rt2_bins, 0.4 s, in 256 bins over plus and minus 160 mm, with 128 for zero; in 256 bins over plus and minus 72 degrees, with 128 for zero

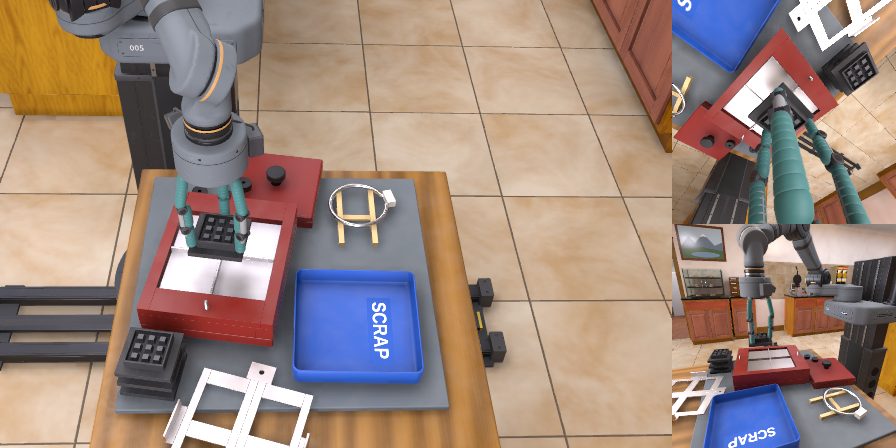R 559 143 1029, -1 0 -100, 99 -15 -1, 69. Base. Camera 1354 245 1895, -68 6 -73, 4 100 5

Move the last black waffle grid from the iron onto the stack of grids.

0 188 89 126 128 128 128 138 128 128 128
